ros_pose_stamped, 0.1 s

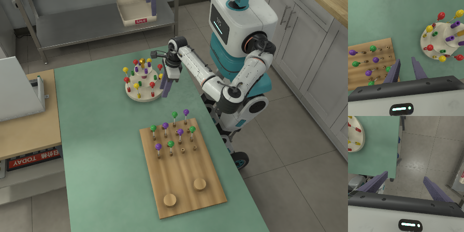R 370 -420 231, 0 0 -100, 0 -100 0, 128. L 460 162 168, 25 -3 -97, -9 -100 1, 40. Base. Camera 676 1048 1148, -18 -59 -79, -96 29 0
right_pose: {position: {x: 0.3702, y: -0.4202, z: 0.2312}, orientation: {x: -1.000, y: 0.000, z: 0.000, w: 0.001}}
right_gripper: {position: 0.1280}
left_pose: {position: {x: 0.4598, y: 0.1621, z: 0.1678}, orientation: {x: 0.991, y: -0.045, z: 0.125, w: 0.011}}
left_gripper: {position: 0.0402}
base: {forward: 0.0000, left: 0.0000, turn_left: 0.000}

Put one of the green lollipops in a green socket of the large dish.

right_pose: {position: {x: 0.3701, y: -0.4202, z: 0.2318}, orientation: {x: -1.000, y: 0.000, z: 0.000, w: 0.000}}
left_pose: {position: {x: 0.4462, y: 0.2107, z: 0.1638}, orientation: {x: 0.991, y: -0.006, z: 0.130, w: 0.003}}
